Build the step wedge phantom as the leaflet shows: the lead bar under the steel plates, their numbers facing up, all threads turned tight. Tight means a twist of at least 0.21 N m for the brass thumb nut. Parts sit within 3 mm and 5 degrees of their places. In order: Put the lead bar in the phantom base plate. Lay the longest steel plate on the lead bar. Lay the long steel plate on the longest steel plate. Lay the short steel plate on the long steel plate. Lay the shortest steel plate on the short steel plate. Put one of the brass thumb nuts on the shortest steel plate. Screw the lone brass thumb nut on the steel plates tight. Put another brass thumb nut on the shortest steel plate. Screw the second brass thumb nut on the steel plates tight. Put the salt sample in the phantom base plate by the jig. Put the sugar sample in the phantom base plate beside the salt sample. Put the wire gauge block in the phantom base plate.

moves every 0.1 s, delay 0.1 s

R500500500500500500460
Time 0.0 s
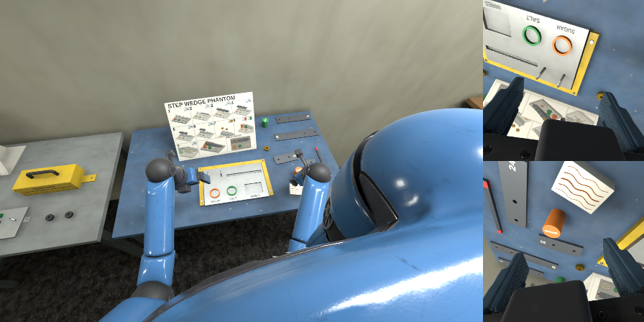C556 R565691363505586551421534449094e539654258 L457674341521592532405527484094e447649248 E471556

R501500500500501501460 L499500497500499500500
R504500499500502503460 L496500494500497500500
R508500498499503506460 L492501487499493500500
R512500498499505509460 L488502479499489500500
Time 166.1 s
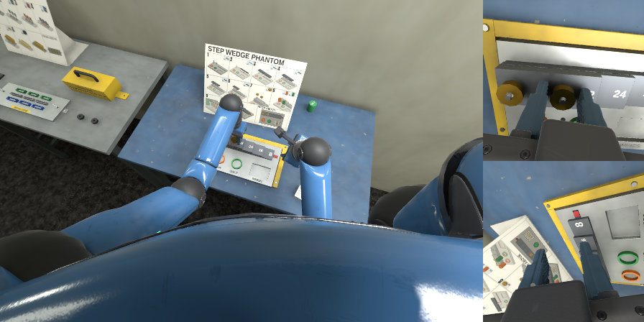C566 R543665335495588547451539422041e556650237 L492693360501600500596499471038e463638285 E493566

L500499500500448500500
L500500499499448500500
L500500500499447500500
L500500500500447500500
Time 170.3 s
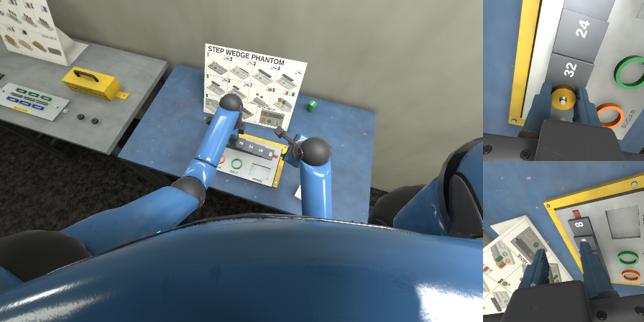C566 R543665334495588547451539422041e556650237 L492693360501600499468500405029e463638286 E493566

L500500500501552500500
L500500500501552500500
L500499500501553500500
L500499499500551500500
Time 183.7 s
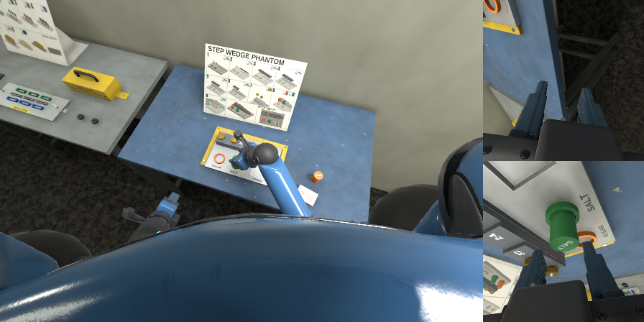C566 R496685336461584537438505422054e557651247 L440677290492579560449549429040e455624175 E493566

R531499484506490486500
R532503485506491486500
R532504487505491486500
R532504488504490486500
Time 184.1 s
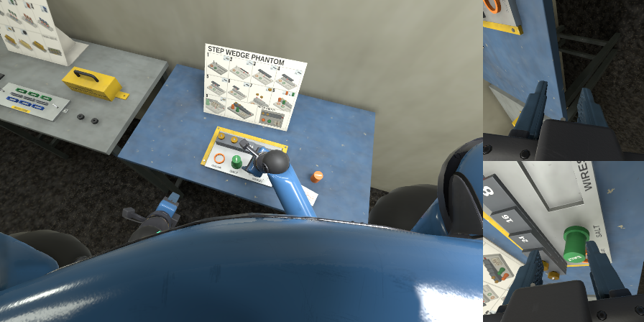C566 R510683330472587540453524415055e562650237 L440677290492579560449549429040e455624175 E493566

R533504489503490486500
R533504491501491485500
R533503492500490485500
R534503493500490485500
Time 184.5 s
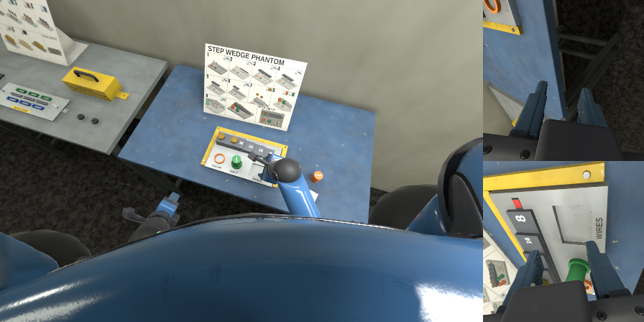C566 R524685325486590541473536411055e564648229 L440677290492579560449549429040e455624175 E493566

R535504494499491485500
R534504495498491486500
R534503496497490486500
R534503497497490485500
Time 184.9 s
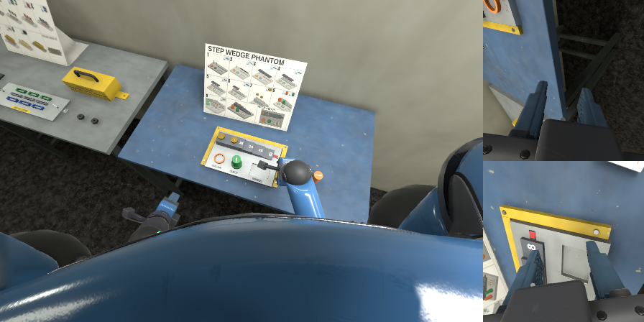C566 R540687322500592539496539408055e562646224 L440677290492579560449549429040e455624175 E493566

R535503498496491485500
R535503499495491486500
R534503500494491486500
R534502500493491486500
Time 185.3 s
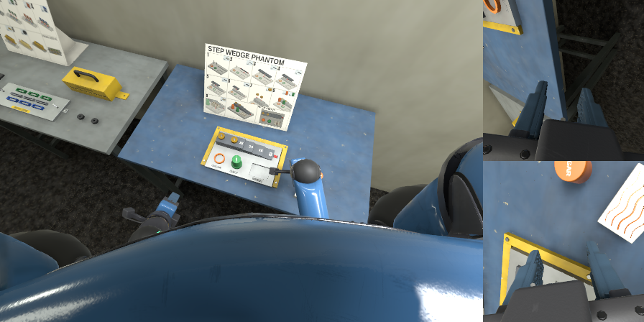C566 R555688321514593534518532407055e557646223 L440677290492579560449549429040e455624175 E493566

R534502500493491487500
R534503501493491487500
R532502502492492487500
R528501502493493489500
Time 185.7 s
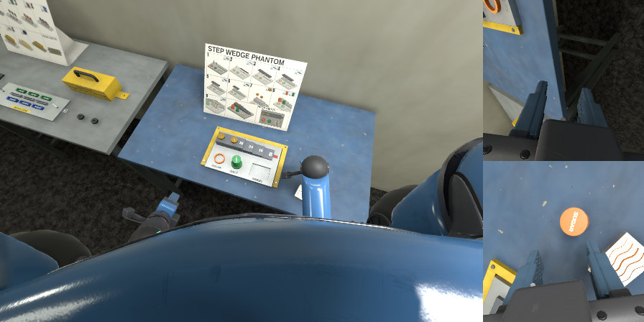C566 R571689322529592527536516408055e553647226 L440677290492579560449549429040e455624175 E493566

R521501502495495492500
R514501502496497495500
R509500501497498496500
R506499500498498497500
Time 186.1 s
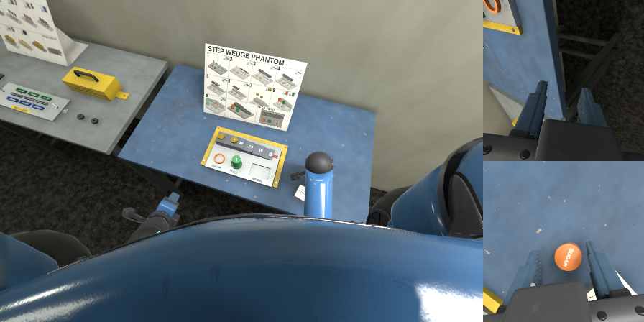C566 R581690322538590522545503411055e551649231 L440677290492579560449549429040e455624175 E493566

R503500500
hold
hold
R499504501500501500500
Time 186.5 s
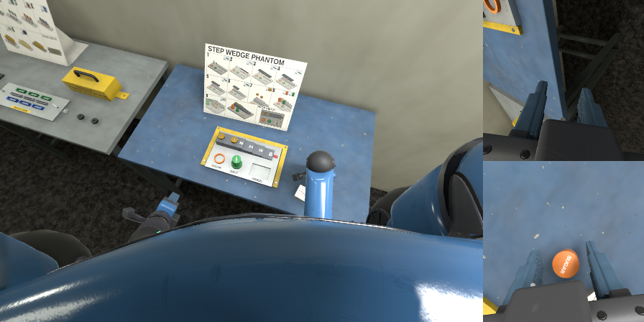C566 R582690323540589521547500412055e551649231 L440677290492579560449549429040e455624175 E493566

R498509501
R499513500
R500515500
R500515500
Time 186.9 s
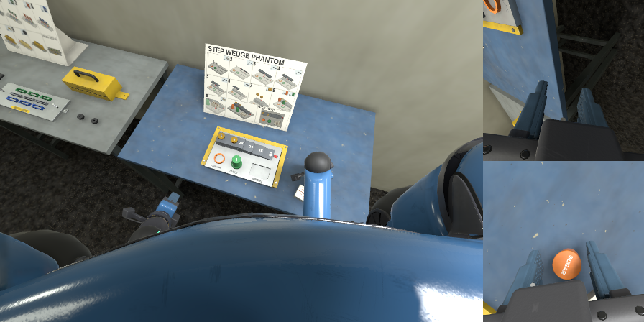C566 R582694323540589521546500411055e551649231 L440677290492579560449549429040e455624175 E493566

R500512500
R500508500
R500504500
hold
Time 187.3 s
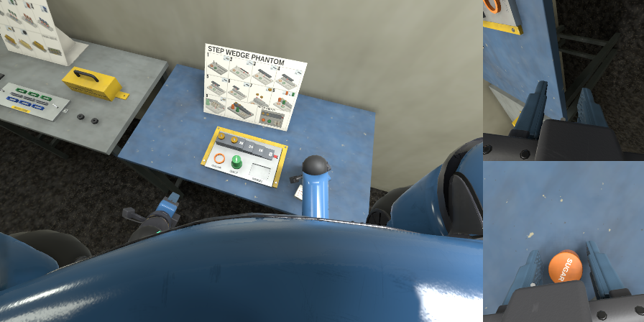C566 R582699323540589521546500411055e551649231 L440677290492579560449549429040e455624175 E493566

hold
R500500500500500501460
R500500500500500500460
R500500500500500500460
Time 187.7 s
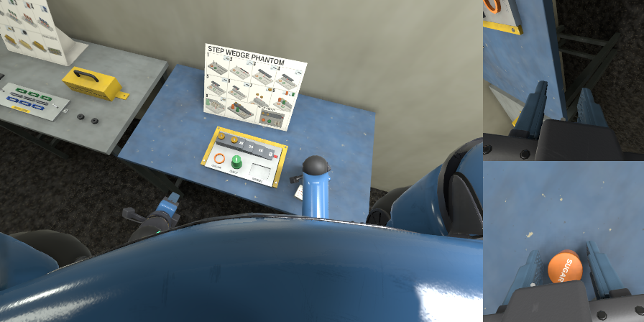C566 R582700323540589521546500411055e551649231 L440677290492579560449549429040e455624175 E493566

hold
R500500500500500500460
R500499500500500500463
hold
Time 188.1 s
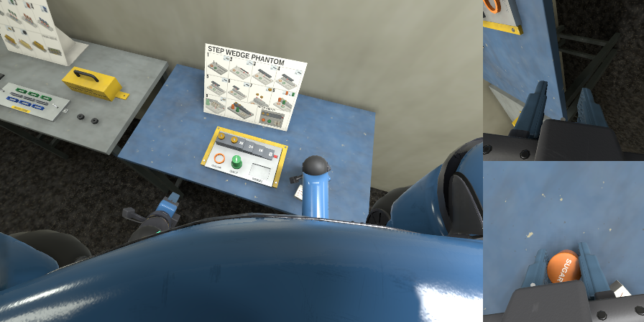C566 R582700323540589521546500411036e551649231 L440677290492579560449549429040e455624175 E493566

R500496500
R500492500
R499486500
R500483500
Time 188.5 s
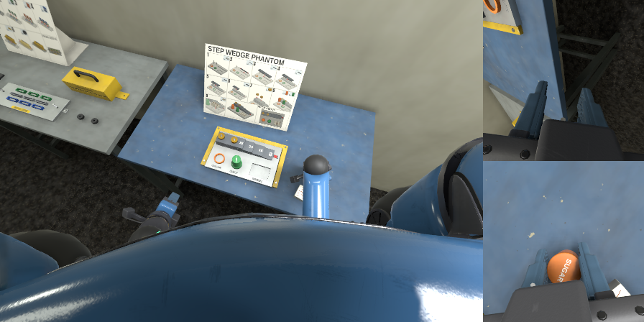C566 R582697323540589521546500411036e551649231 L440677290492579560449549429040e455624175 E493566

R500485500
R500490500
R500494500
R500496500
